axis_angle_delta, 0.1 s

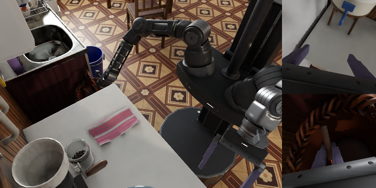R 540 -591 573, 48 -41 -77, -87 -34 -36, 15. L 480 310 1040, 61 15 -78, 24 -97 0, 110. Camera 785 322 1659, -38 -51 -77, -80 60 0

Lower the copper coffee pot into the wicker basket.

right position: 0.7 0.1 -1.2; rotation: 0.23 0.29 0.93 2.4; gripper: 0.0
left rotation: -0.99 0.10 0.13 0.1
